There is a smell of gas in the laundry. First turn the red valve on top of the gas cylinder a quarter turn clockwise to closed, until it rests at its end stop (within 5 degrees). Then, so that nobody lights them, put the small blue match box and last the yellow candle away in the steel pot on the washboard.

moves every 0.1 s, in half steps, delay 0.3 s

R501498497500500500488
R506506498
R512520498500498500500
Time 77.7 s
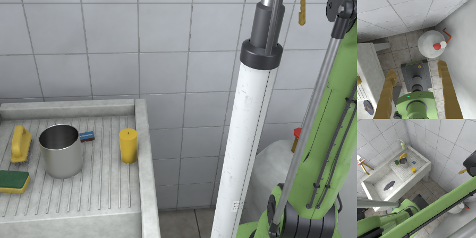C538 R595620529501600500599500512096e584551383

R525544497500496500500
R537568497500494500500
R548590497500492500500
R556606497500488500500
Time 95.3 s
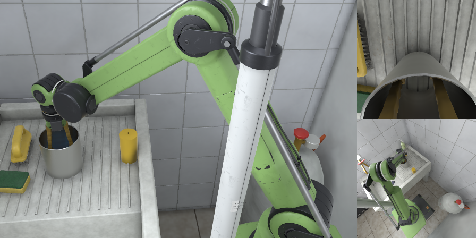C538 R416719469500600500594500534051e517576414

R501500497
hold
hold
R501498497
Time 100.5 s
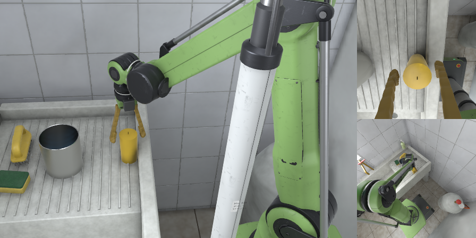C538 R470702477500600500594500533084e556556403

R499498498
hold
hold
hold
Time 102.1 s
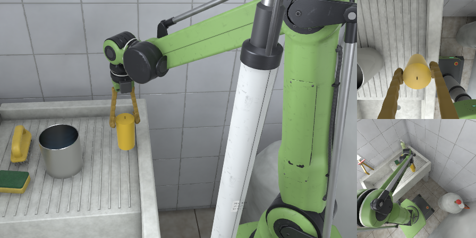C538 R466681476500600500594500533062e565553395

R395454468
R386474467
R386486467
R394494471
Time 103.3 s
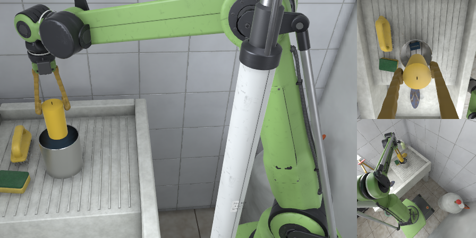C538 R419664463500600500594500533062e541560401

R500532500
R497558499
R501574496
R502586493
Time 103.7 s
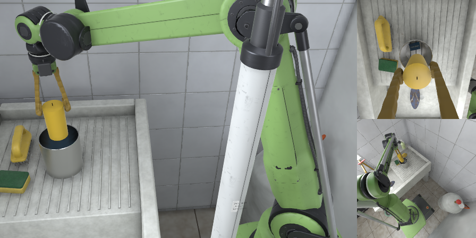C538 R418668463500600500594500533062e540561401

R502586493
R503578490
R502568489
R503548490
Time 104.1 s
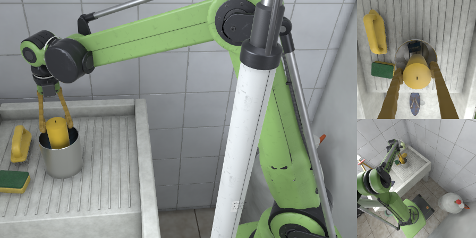C538 R419686462500600500594500533062e534564404

R501532496
R501522497
R501518497
R501510497
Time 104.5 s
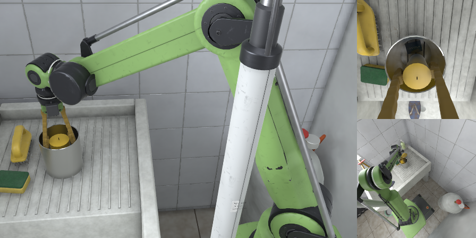C538 R419699461500600500594500533062e529566406

hold
hold
R499500498500500500510
R499500498500500500504
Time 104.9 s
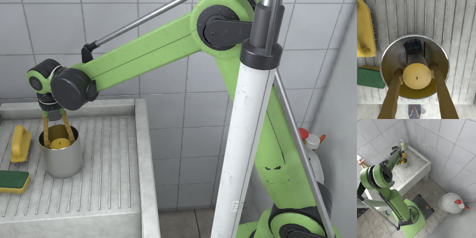C538 R419701461500600500594500533062e528567406

hold
hold
hold
hold
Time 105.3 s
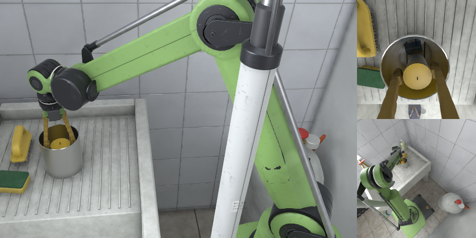C538 R419702461500600500594500533066e528567407

R500486500
R498472501
R499456503
R498440505
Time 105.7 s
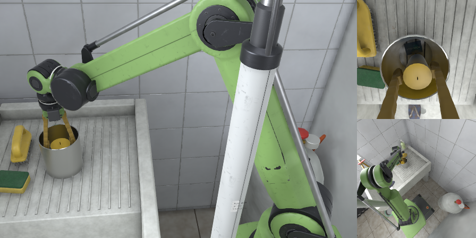C538 R419701461500600500594500533066e529567406

R499420504
R499406503
R500406500
R499414498
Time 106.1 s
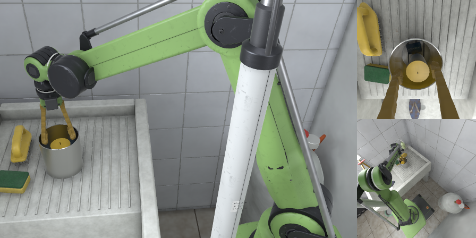C538 R419688463500600500594500533066e533564405

R499434496
R501456496
R501480497
hold
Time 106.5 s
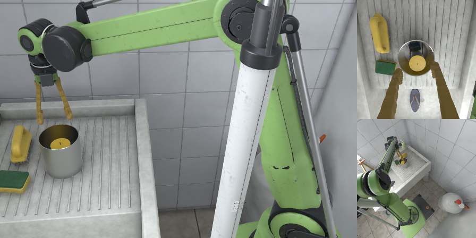C538 R418671463500600500594500533066e539561402

R499498498
hold
hold
hold
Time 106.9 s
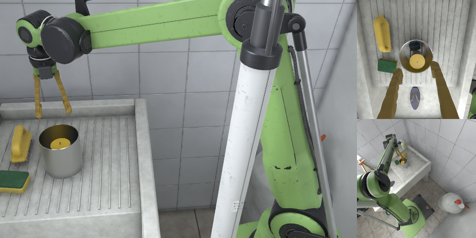C538 R419668463500600500594500533066e540561401

hold
hold
hold
hold
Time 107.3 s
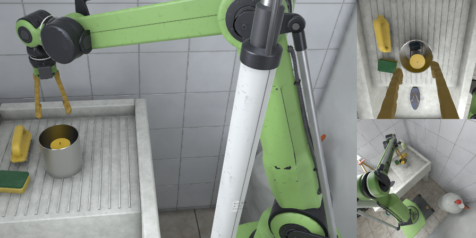C538 R419668463500600500594500533066e540561401

hold
hold
hold
hold
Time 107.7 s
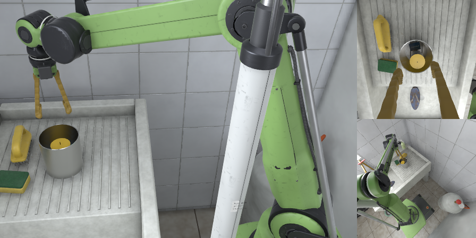C538 R418668463500600500594500533066e540561401

hold
hold
hold
hold
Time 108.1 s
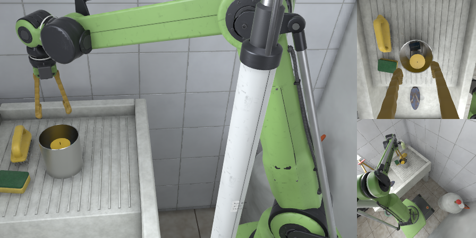C538 R418668463500600500594500533066e540561401

done
